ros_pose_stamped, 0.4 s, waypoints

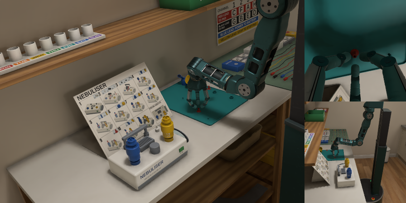R 481 45 45, 0 0 -100, -81 58 0, 21, tips 0 -19 152, 16 9 152, -17 10 152. Base. Camera -641 886 827, 78 -41 -47, -52 -84 -13
pose: {position: {x: 0.4807, y: 0.0453, z: 0.0453}, orientation: {x: 0.457, y: -0.889, z: -0.001, w: 0.000}}
gripper: {position: 0.0212}
thumb: {thumb_x: 0.0000, thumb_y: -0.0190, thumb_z: 0.1522}
index: {index_x: 0.0161, index_y: 0.0093, index_z: 0.1522}
middle: {middle_x: -0.0165, middle_y: 0.0095, middle_z: 0.1524}
base: {forward: 0.0000, left: 0.0000, turn_left: 0.000}

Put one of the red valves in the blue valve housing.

pose: {position: {x: 0.4818, y: 0.0468, z: 0.0285}, orientation: {x: 0.457, y: -0.889, z: -0.001, w: 0.000}}
gripper: {position: 0.0165}
thumb: {thumb_x: 0.0000, thumb_y: -0.0160, thumb_z: 0.1522}
index: {index_x: 0.0131, index_y: 0.0078, index_z: 0.1522}
middle: {middle_x: -0.0135, middle_y: 0.0080, middle_z: 0.1524}
